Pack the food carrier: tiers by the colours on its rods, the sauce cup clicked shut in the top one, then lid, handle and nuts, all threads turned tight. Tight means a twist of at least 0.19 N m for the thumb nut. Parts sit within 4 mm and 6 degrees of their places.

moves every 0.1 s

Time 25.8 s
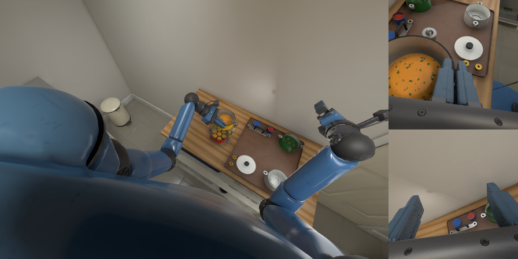C560 R630606330549541577573528438094e575648247 L543668350577556469459506409008e470648295

L500548500
L499551499
L499550499
L499541500
L499527500
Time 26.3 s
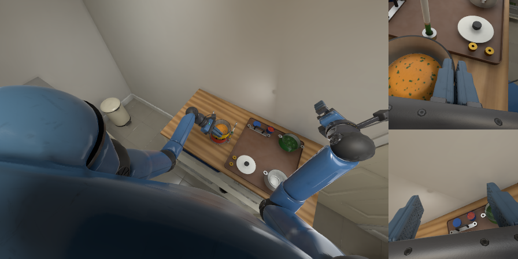C560 R630606330549541577573528438094e575648247 L543695350577556469459506409008e470648295

L500515500
L500506500
L500501500500500500518
hold
hold
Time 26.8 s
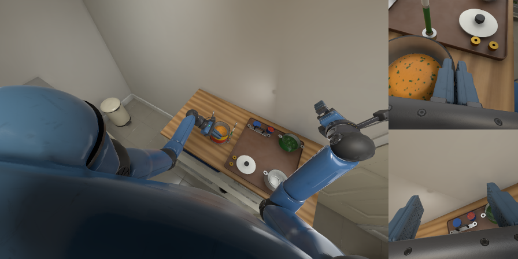C560 R630606330549541577573528438094e575648247 L543699350577556469459505409008e470647296

hold
hold
hold
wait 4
L499500500
L498500500
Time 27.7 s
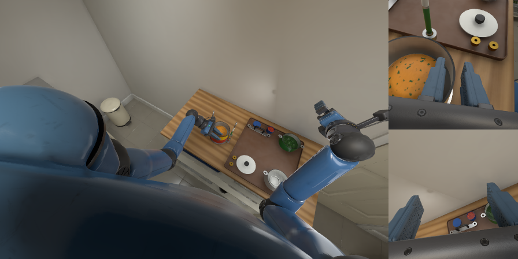C560 R630606330549541577573528438094e575648247 L543699350577556469459506409026e470647296

L499500500
hold
hold
R503507500499501500460 L500492500
R508517501498502499460 L499482501
R514531502497503499460 L491474505502498499500
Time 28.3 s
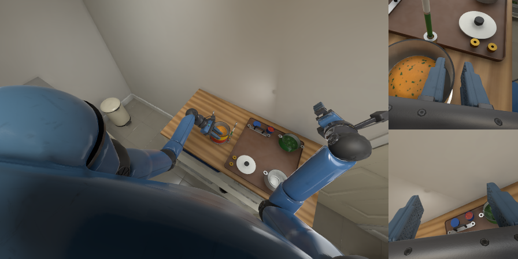C560 R632610330550542576573527437088e574649246 L543696351577556469459506409026e470647295

R519542503496505499460 L481470510505496498500
R521548503495506499460 L470471514507494497500
R521549504494506499468 L463474518509492497500
R521550504494506499500 L462475522510492497500
R522550504495506499500 L464474525511491497500
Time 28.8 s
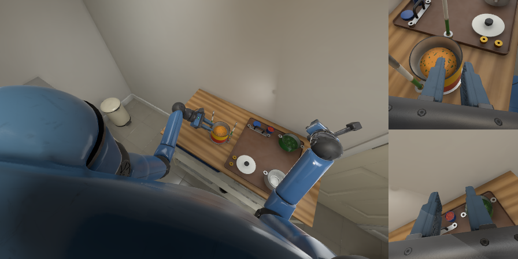C560 R642633332557547567567520428037e570651239 L529682358581556485470519407026e463650288

R523550504495506499500 L467474529511491498500
R523551504494506500500 L470474532512491498500
R522550504494505500500 L473473536512491498500
R522549504495505500500 L475473537511491499500
R522550504495506500500 L476473538511491500500
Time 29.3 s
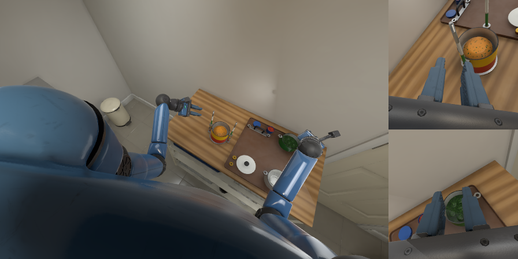C560 R655664335565554554558511420028e571650241 L510665377584553514489542410026e459650291

R521550504495506500500 L478475536510491500500
R521549504495505501500 L484481528508493499500
R522549504495505501500 L490487518505496499500
R522548504495505501500 L495493508502498500500
R520545503495505501500
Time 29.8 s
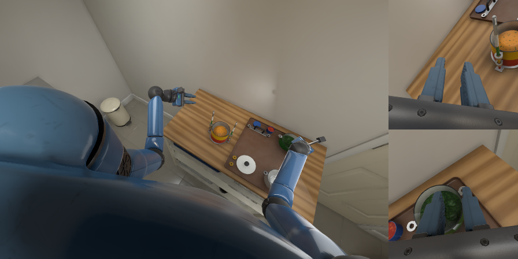C560 R666689337569559543551504414028e579646250 L502656390582550529498553415026e457648296

R515534502496504501500
R509520502498502501500
R504509501
hold
hold
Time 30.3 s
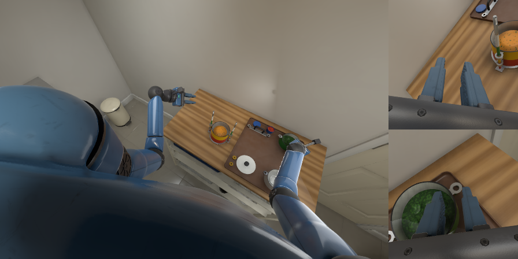C560 R672703338570562537547500412028e584642256 L502656390581550530498553415026e457648296

hold
hold
hold
R500500501
hold
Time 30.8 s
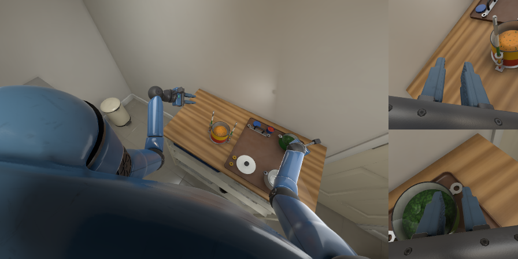C560 R672703338570562537547500412028e584642256 L502656390581550530498553415026e457648296

hold
R499499500
hold
hold
R501507501500501500500
R503513502
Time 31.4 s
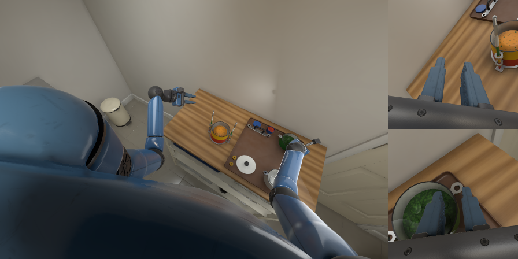C560 R672704339570561537546500411028e585642257 L502656390581550530498553415026e457648296

R504517503
R504518503
R504516502499500500500
R503512501
R501506501
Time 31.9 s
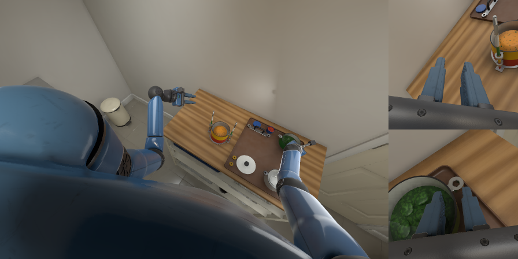C560 R674712340570562536546499411028e590635264 L502656390581550530498553415026e457648296

hold
hold
R500499500500500500472
R500500500
hold
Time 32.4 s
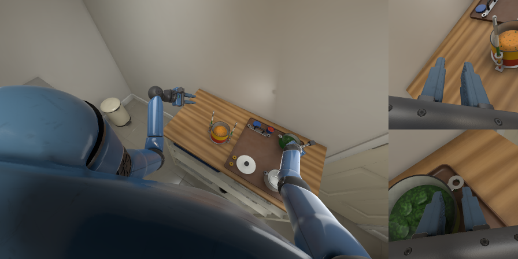C560 R674713340570562536546499411028e591635265 L502656390581550530498553415026e457648296

hold
hold
hold
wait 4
R499499499
hold
